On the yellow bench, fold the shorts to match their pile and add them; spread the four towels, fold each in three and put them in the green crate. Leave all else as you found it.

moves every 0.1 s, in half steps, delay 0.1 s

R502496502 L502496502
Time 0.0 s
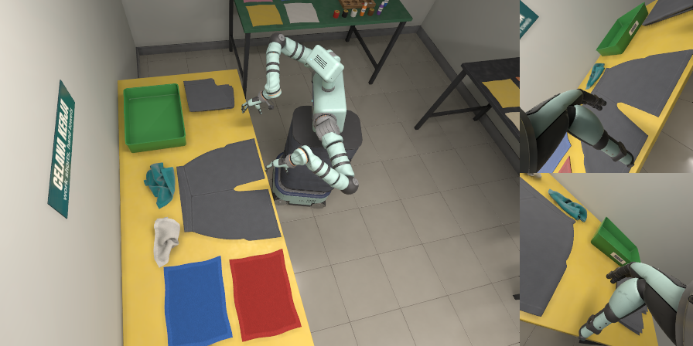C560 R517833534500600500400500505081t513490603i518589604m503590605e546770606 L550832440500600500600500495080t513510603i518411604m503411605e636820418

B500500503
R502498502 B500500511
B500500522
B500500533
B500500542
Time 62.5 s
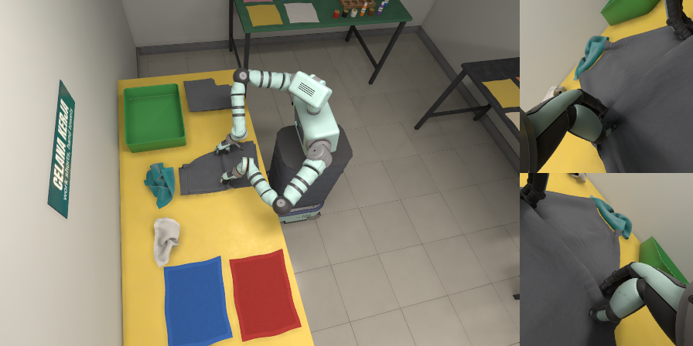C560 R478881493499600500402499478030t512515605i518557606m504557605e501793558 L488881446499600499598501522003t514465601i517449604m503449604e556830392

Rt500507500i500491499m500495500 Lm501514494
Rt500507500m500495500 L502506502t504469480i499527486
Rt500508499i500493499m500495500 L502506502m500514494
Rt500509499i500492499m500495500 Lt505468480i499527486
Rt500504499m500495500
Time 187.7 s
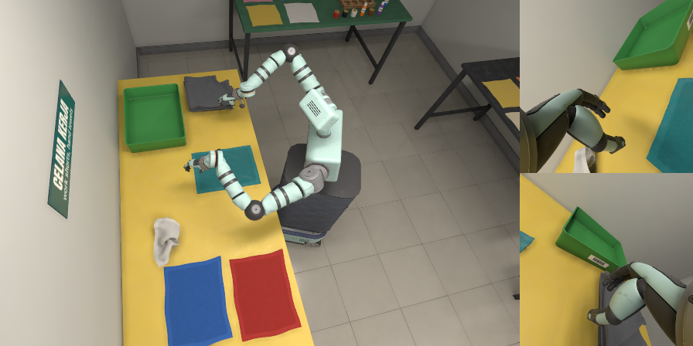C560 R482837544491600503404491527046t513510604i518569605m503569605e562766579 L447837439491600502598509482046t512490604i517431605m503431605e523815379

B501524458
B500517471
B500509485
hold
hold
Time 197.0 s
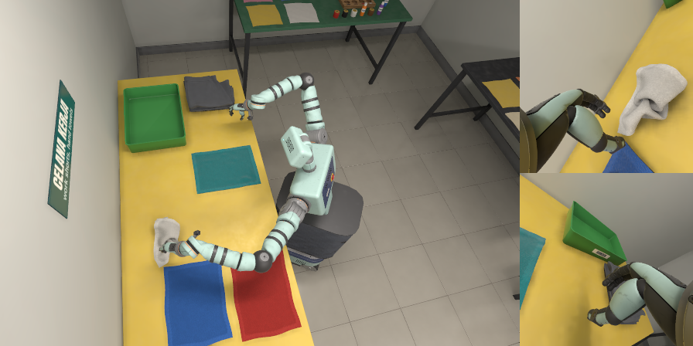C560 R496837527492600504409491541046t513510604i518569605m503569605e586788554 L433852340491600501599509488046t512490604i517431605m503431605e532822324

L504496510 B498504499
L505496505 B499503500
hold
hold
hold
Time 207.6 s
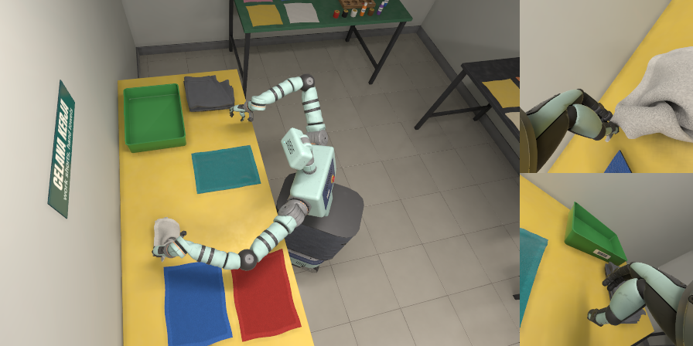C560 R496837525492600504409491541046t513510604i518569605m503569605e587788551 L418865340492600500600508501000t513470605i518457606m503459605e517839330

L505480505501502504500
L506464511499502506500
L511448516499502508500
L514436522500504510500
L517432528500504512500
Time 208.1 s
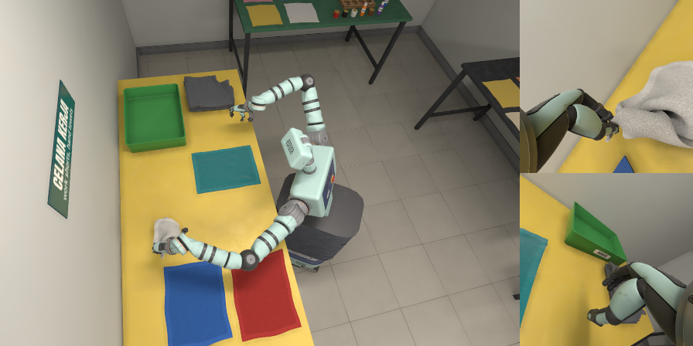C560 R496837525492600504409491542046t513510604i518569605m503569605e587788551 L419857342487599500599513499000t514470605i518457606m503459605e518836329

L517434530502504512500
L519436529502504510500
L519434529500504510500
L521434531500504510500
L521436531502504510500
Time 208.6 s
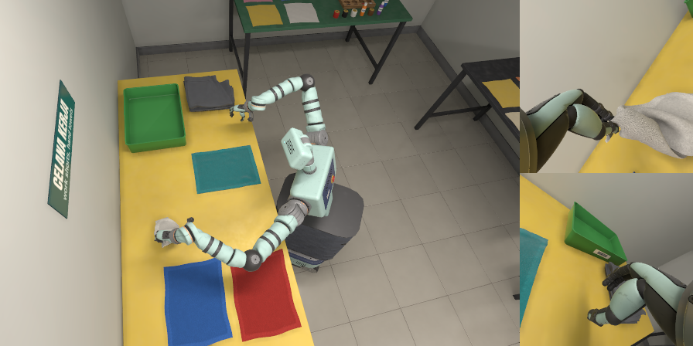C560 R496837525492600504409491542046t513510604i518569605m503569605e587788551 L423839351476597501597524496000t514469605i518456606m503459605e521830327

L524436532502504510500
L526438532502506512500m502514492
L528440532502506512500
L532442533502504512500
L532442535502504510500i495532480
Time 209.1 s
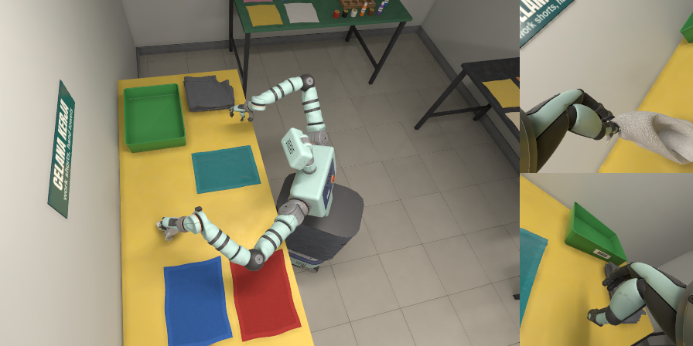C560 R496837525492600504409491542046t513510604i518569605m503569605e587788551 L429823360466594503594534492000t514469605i518456606m503460605e523825326

L534444535502504510500
L535446537502504510500
L536444534502506510500
L537444536502506510500
L537446536502504510500
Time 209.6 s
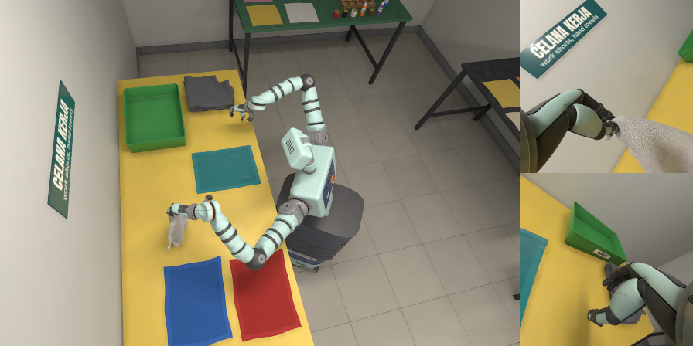C560 R496837525492600504409491542046t513510604i518569605m503569605e587788551 L438808369457590506590543489000t514469605i519456606m503460605e525821327

L537448536501504508500
L536450534501504508500
L529458530501502508500m502513491
L522468521501502506500
L512482510
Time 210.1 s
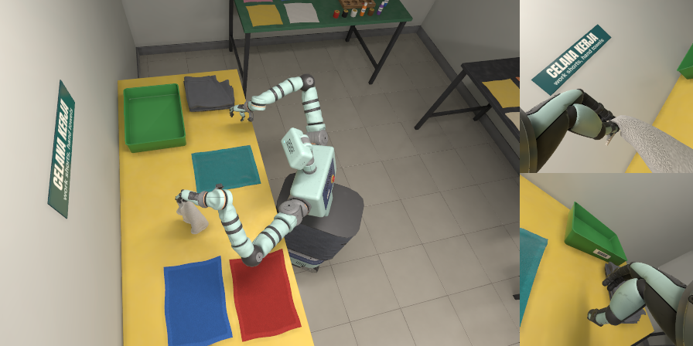C560 R497837525492600504409491542046t513510604i518569605m503569605e587788551 L446795379451587507586550487000t514469605i519456606m503460605e521820330

hold
hold
hold
hold
L504498501
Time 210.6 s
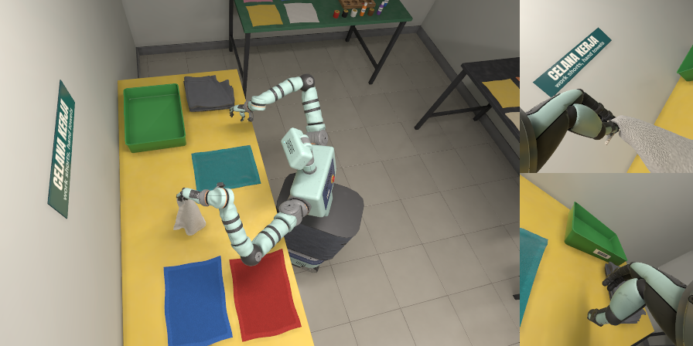C560 R496837525492600504409491542046t513510604i518569605m503569605e587788551 L446794379450586508585550486000t514469605i519456606m503460605e521819330

hold
hold
hold
hold
R504490499 L506488499e498494502
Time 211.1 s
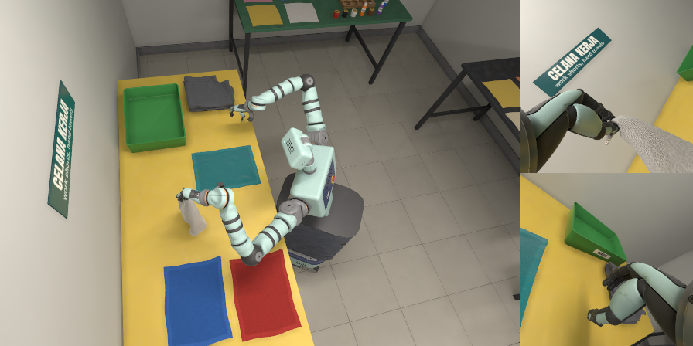C560 R496837525492600504409491542046t513510604i518569605m503569605e587788551 L446794379450586508585550486000t514469605i519456606m503460605e521819330

R506472499500500502500e497494505 L508472499e504478501
R508454499e497484507 L512454498500500502500e506462501
R508446501500500502500e498472502 L512444498e505454503
R506444501e498466498 L508442499500500502500e501452508
R502452502e495466497 L502450500e501456508
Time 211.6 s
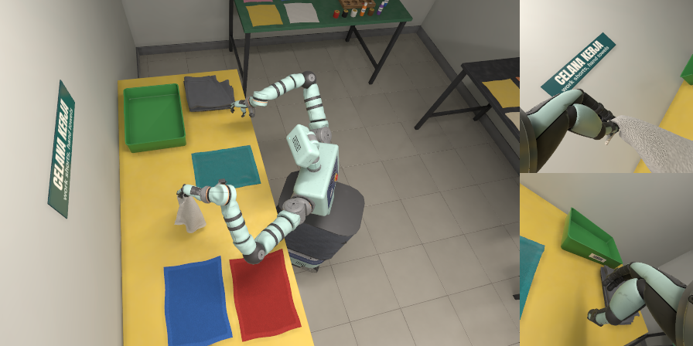C560 R498826525490599505410489541046t513510604i518569605m503569605e588784552 L448784379449586508585551486000t514469605i519456606m503460605e523811330

R500460502e497464494 L498458502e503456506
R500464500e497464494 L498464502e505458503
R500462502e495466495 L500462502e505458503
R500460502500500500500e495466495 L500458502e503456508
R500468502e493468495 L499466504500500498500e503460506
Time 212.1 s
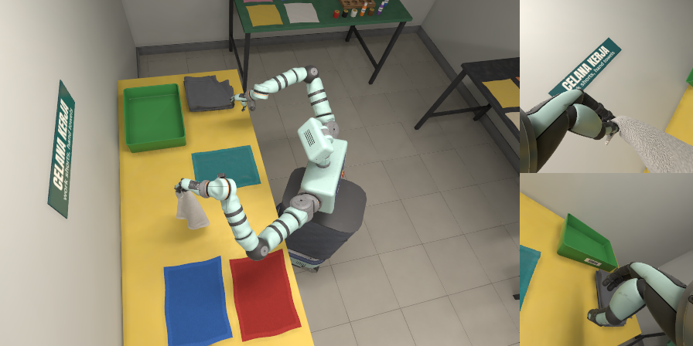C560 R497815525491599505410490541046t513510604i518569605m503569605e589773551 L447772379449586508585551486000t514469605i519456606m503460605e525798331

R500482502500500498500e493478497 L497480505e505468503
R498496502e490496500 L496494503
hold
L500498502
hold
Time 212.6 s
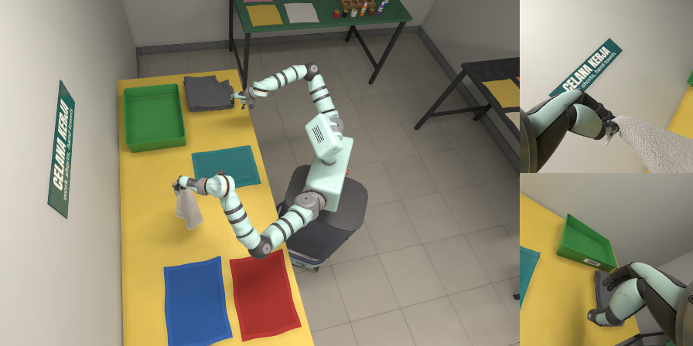C560 R496813525492600504409491541046t513510604i518569605m503569605e587769550 L446770379450586508585550486000t514469605i519456606m503460605e526791331

hold
hold
B501496504
B505485514
B510471527
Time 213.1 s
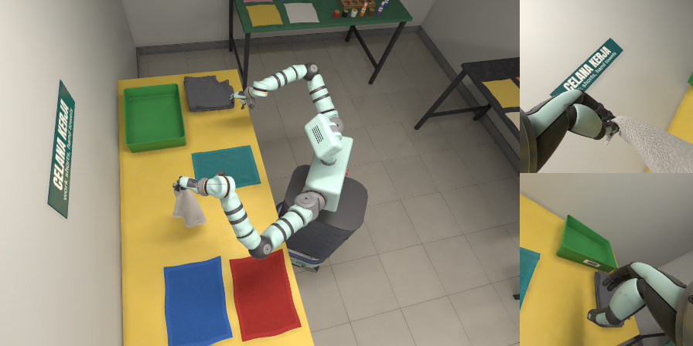C560 R496812525492600505409491540046t513510604i518569605m503569605e587769551 L447770378450586508585551487000t514469605i519456606m503460605e527791331

B514459538
L503492518 B517451544
R503498508498500500500 B519448547
B518450546
B515458540
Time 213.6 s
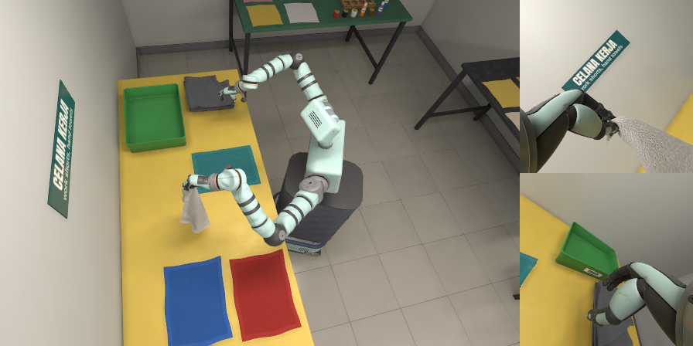C560 R481812532491600502404491526046t513510604i518569605m503569605e569769569 L456769380449586499586551500000t514469605i519456606m503460605e541791343

B511469529
B506482517
hold
hold
hold
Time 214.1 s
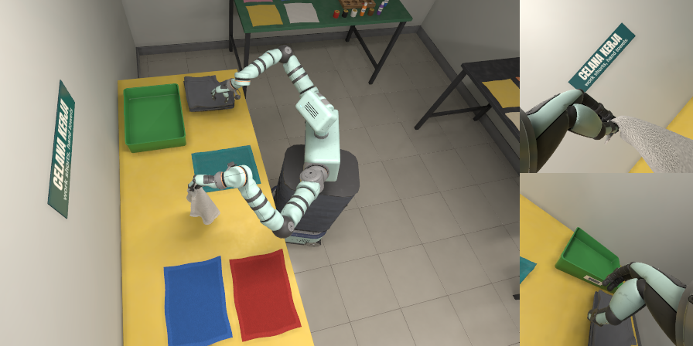C560 R473812533491600502402491518046t513510604i518569605m503569605e556769579 L460769379450586495586551507000t514469605i519456606m503460605e550791350

hold
hold
hold
hold
L504496499500500500500
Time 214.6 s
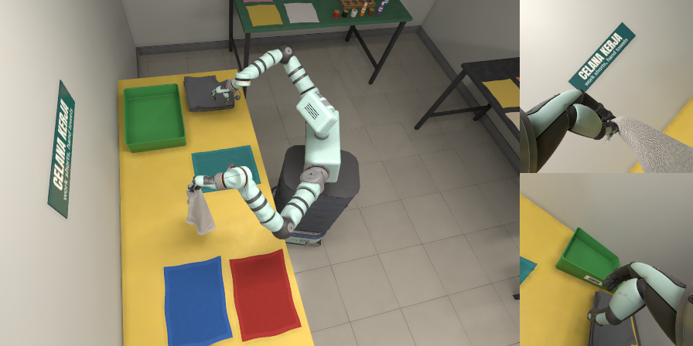C560 R473812533491600502402491518046t513510604i518569605m503569605e556769579 L460769379450586496586550507000t514469605i519456606m503460605e549791351

hold
hold
hold
L504496513
L508496525500502502500
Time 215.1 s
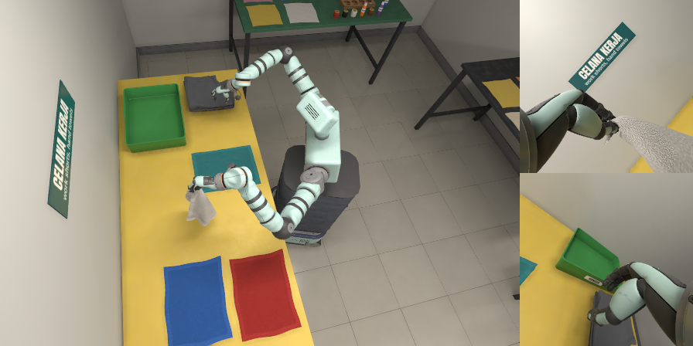C560 R474812532491600502402491518046t513510604i518569605m503569605e556769579 L460770379450586496586550507000t514469605i519456606m503460605e549791351

L511496539
L514498548500502502500
L513498553501504504500
L513498551
L513498551500502502500
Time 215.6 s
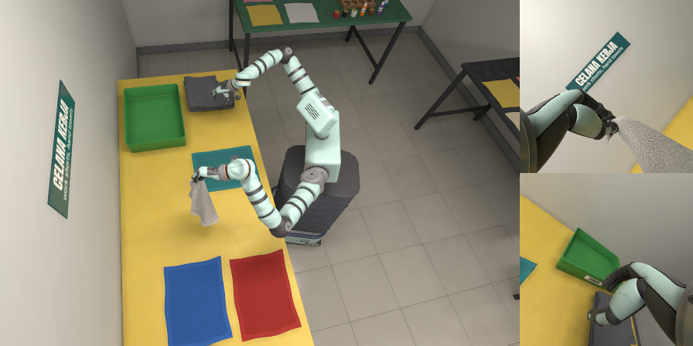C560 R474812532491600502402491518046t513510604i518569605m503569605e556769579 L462770390448585497585552505000t514469605i519456606m503460605e547791352

L513496553500504502500
L513496553500504502500
L515496550501504504500
L515498550
L513498551500504502500
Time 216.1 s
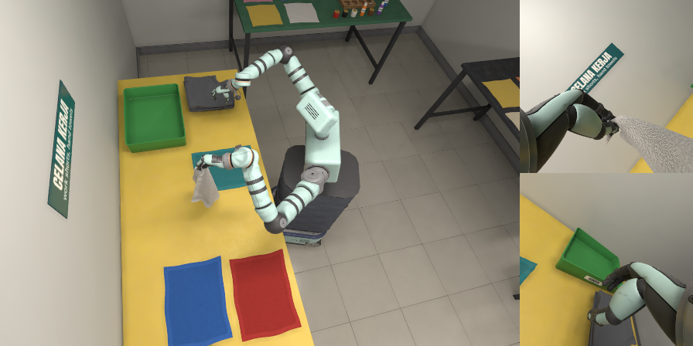C560 R474812532491600502402491518046t513510604i518569605m503569605e556769579 L465770404446584499584554503000t514469605i519456606m503460605e542791356

L513498551498504502500
L513498551499504504500
L513496551
L512496549500504502500
L511498541
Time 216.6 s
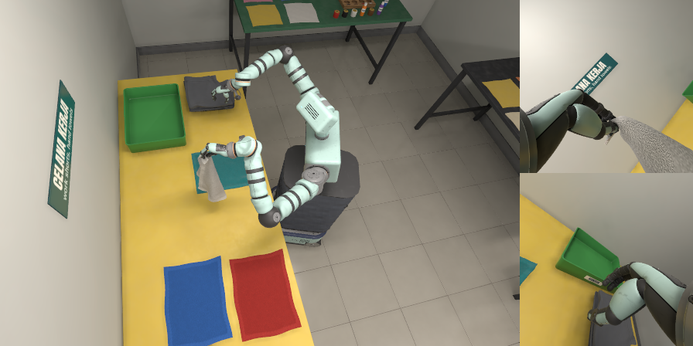C560 R474812532491600502402491518046t513510604i518569605m503569605e556769579 L467770419443582500582557500000t514469605i519456606m503460605e536789362

L509498529500502502500
L507498515
hold
hold
hold
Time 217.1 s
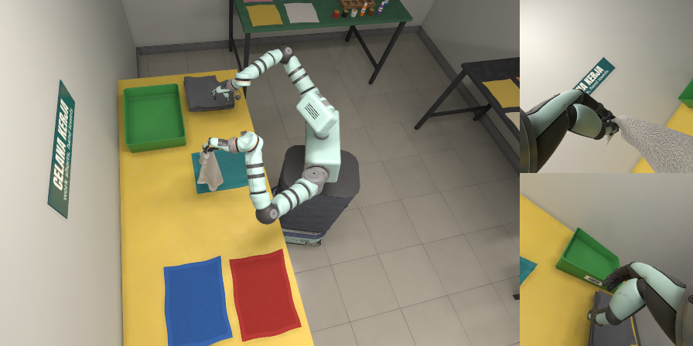C560 R474812532491600502402491518046t513510604i518569605m503569605e556769579 L468771424443582500582557499000t514468605i519456606m503460605e534789365

hold
hold
hold
hold
hold
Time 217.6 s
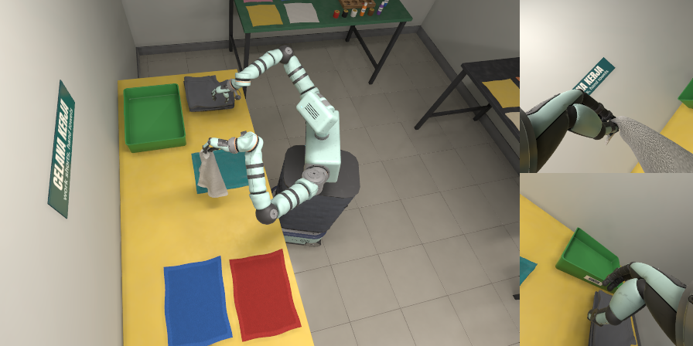C560 R474812532491600502402491518046t513510604i518569605m503569605e556769579 L468770424443582500582557499000t514468605i519456606m503460605e534789365

hold
hold
hold
hold
hold
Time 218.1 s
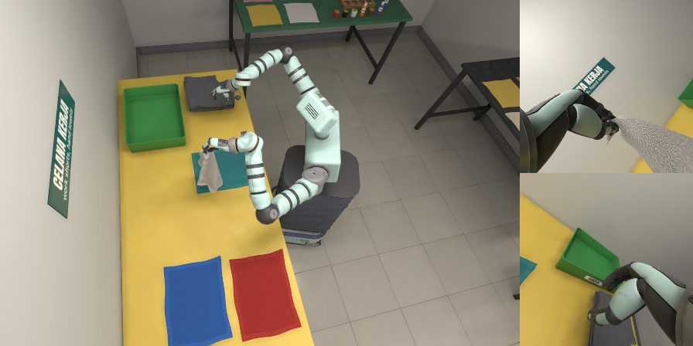C560 R474812532491600502402491518046t513510604i518569605m503569605e556769579 L468770424443582500582557499000t514468605i519456606m503460605e534789365

hold
hold
hold
hold
hold
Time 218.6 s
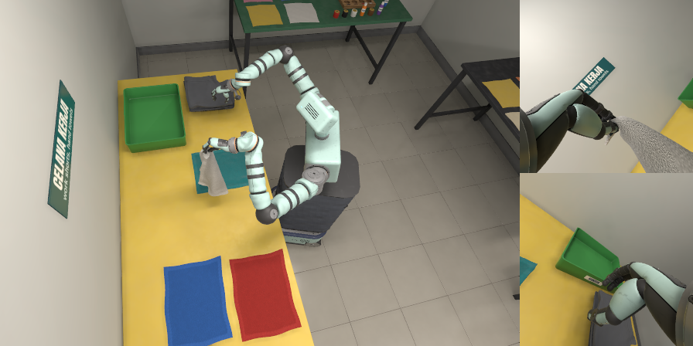C560 R474812532491600502402491518046t513510604i518569605m503569605e556769579 L468770424443582500582557499000t514468605i519456606m503460605e534789365

hold
hold
hold
hold
hold
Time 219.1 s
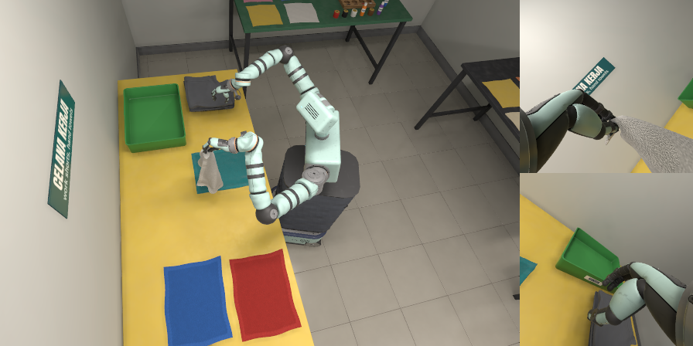C560 R474812532491600502402491518046t513510604i518569605m503569605e556769579 L468770424443582500582557499000t514468605i519456606m503460605e534789365

hold
hold
hold
hold
hold
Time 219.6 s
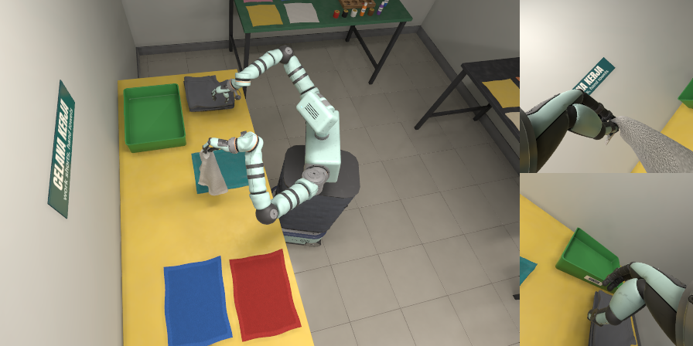C560 R474812532491600502402491518046t513510604i518569605m503569605e556769579 L468770424443582500582557499000t514468605i519456606m503460605e534789365

hold
hold
hold
hold
hold
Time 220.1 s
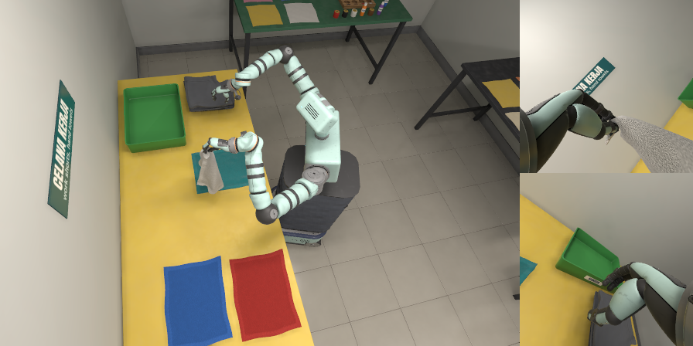C560 R474812532491600502402491518046t513510604i518569605m503569605e556769579 L468770424443582500582557499000t514468605i519456606m503460605e534789365

hold
hold
hold
hold
hold
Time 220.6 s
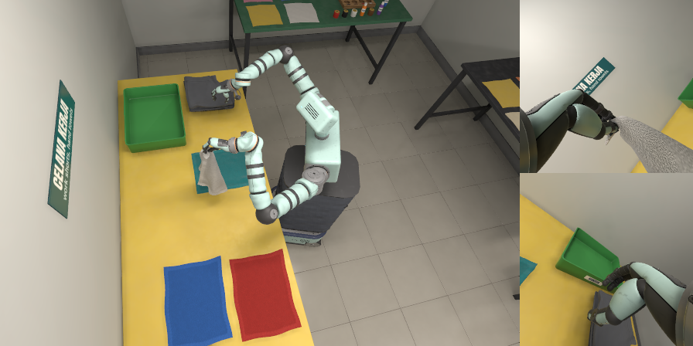C560 R474812532491600502402491518046t513510604i518569605m503569605e556769579 L468770424443582500582557499000t514468605i519456606m503460605e534789365

hold
hold
hold
hold
hold
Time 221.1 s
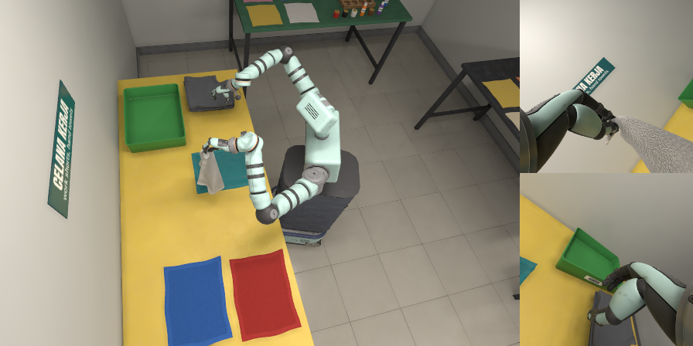C560 R474812532491600502402491518046t513510604i518569605m503569605e556769579 L468770424443582500582557499000t514468605i519456606m503460605e534789365

hold
hold
hold
hold
hold
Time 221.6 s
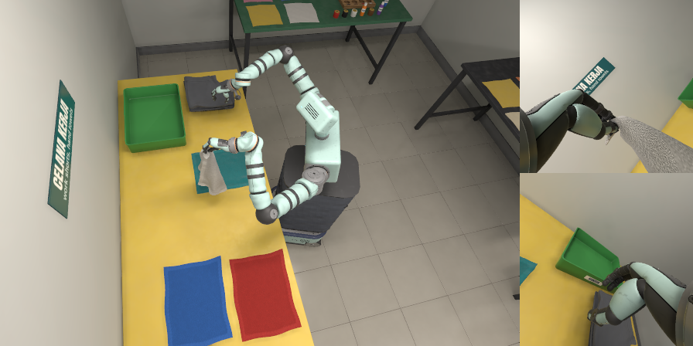C560 R474812532491600502402491518046t513510604i518569605m503569605e556769579 L468770424443582500582557499000t514468605i519456606m503460605e534789365

hold
hold
hold
hold
hold
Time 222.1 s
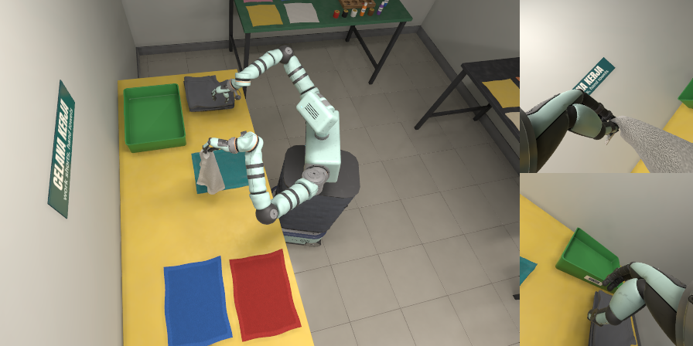C560 R474812532491600502402491518046t513510604i518569605m503569605e556769579 L468770424443582500582557499000t514468605i519456606m503460605e534789365

hold
hold
hold
hold
hold
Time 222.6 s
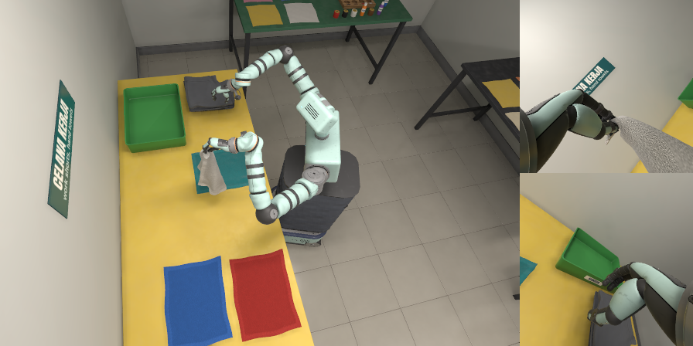C560 R474812532491600502402491518046t513510604i518569605m503569605e556769579 L468770424443582500582557499000t514468605i519456606m503460605e534789365

hold
hold
hold
hold
hold
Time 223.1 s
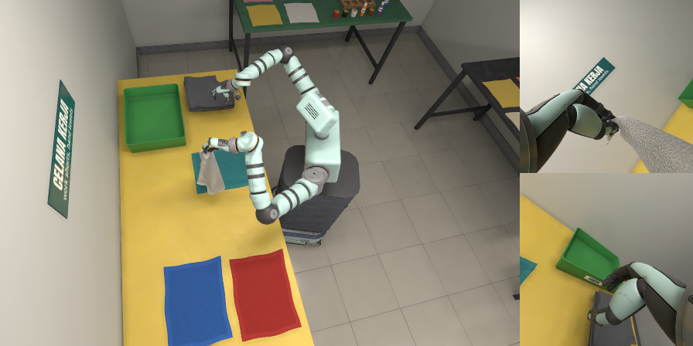C560 R474812532491600502402491518046t513510604i518569605m503569605e556769579 L468770424443582500582557499000t514468605i519456606m503459605e534789365

hold
hold
hold
hold
hold
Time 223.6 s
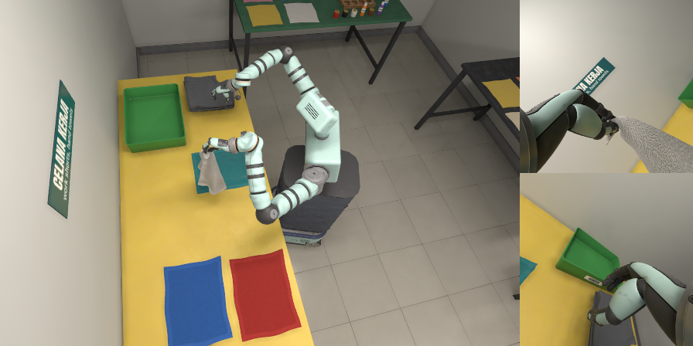C560 R474812532491600502402491518046t513510604i518569605m503569605e556769579 L468770424443582500582557499000t514468605i519456606m503459605e534789365

hold
hold
hold
hold
hold
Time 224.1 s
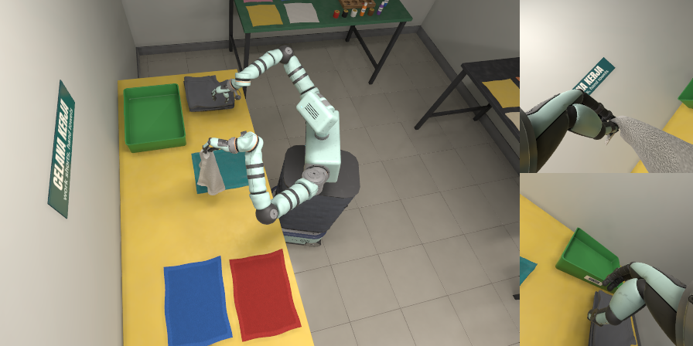C560 R474812532491600502402491518046t513510604i518569605m503569605e556769579 L468770424443582500582557499000t514468605i519456606m503459605e534789365

hold
hold
hold
L504496499500504500500
L504494499500510502500
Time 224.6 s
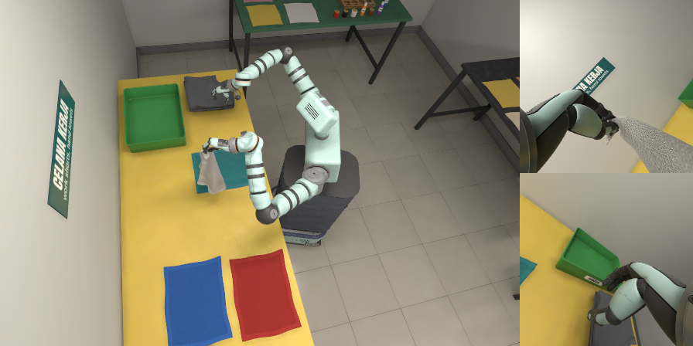C560 R474812532491600502402491518046t513510604i518569605m503569605e556769579 L468770424443582501582557499000t514468605i519456606m503459605e534789365

L502494498500518502500
L502496498500524500500
L504496497500524500500
L504494497500524500500
L502494498500524500500
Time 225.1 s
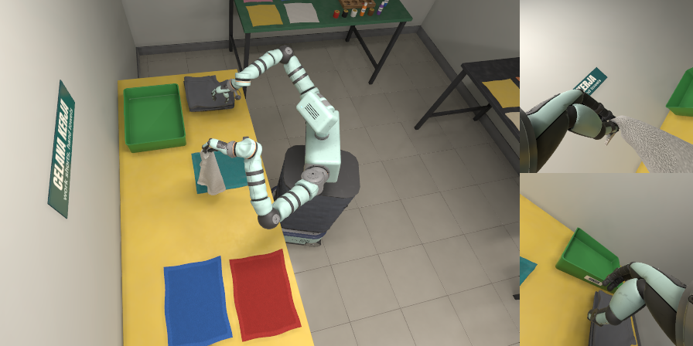C560 R474812532491600502402491518046t513510604i518569605m503569605e556769579 L468770424444582512580558483000t514468605i519456606m503460605e536792361

L502494498500524500500
L502494500500526500500
L502494500500526500500
L502494498502524500500
L502496498500524500500
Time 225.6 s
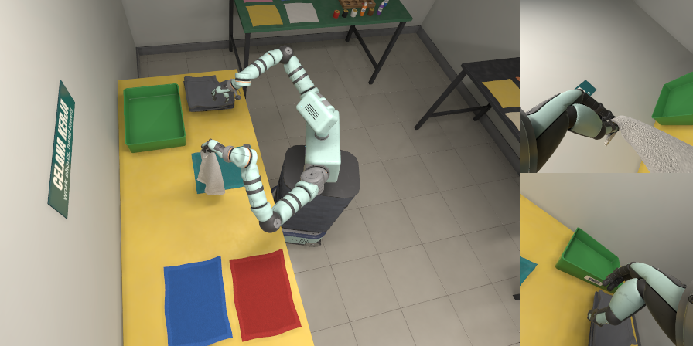C560 R474812532491600502402491518046t513510604i518569605m503569605e556769579 L468769424448582525574557464000t514468605i519455606m503460604e538796359

L502494500500524502500
L502494500500524500500
L502496500500526500500
L502496500500526500500
L502494500500524500500
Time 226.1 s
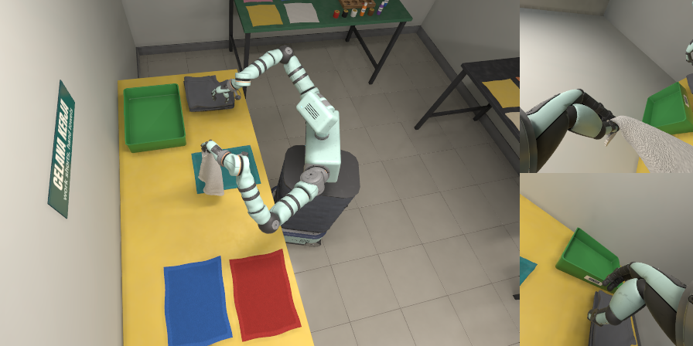C560 R474812532491600502402491518046t513510604i518569605m503569605e556769579 L468769424456582537563558448000t514468605i519455606m503460604e537799359

L502494500500524500500i495533479
L502494500500524500500
L502494500500524500500
L500496500500520500500
L502496500500514500500
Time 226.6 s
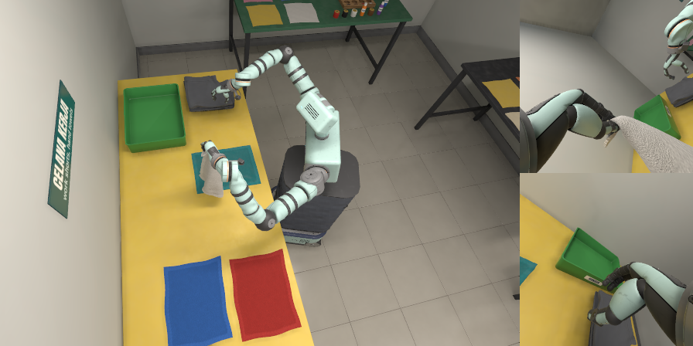C560 R474812532491600502402491518046t513510604i518569605m503569605e556769579 L468768423465582546549558435000t514468605i519455606m503460604e533801362

hold
hold
hold
hold
R504498497498500500500
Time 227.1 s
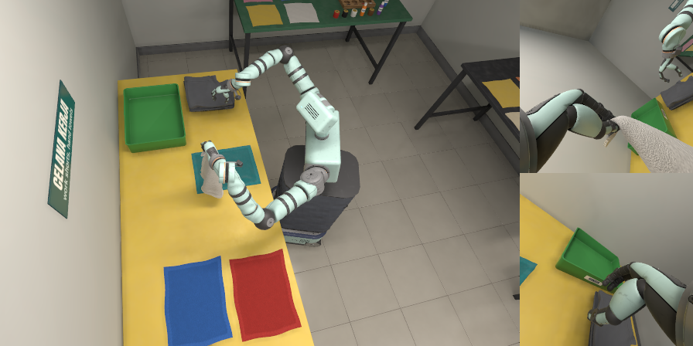C560 R474812532491600502402491518046t513510604i518569605m503569605e556769579 L468768423467582548547558433000t514468605i519455606m503460604e532801363

R505502491491502497500
R505506481485504494500 L502496502
R507510470476504492500e489508496
R511512460465506488500e489508496
R516512449457510485500e487510496
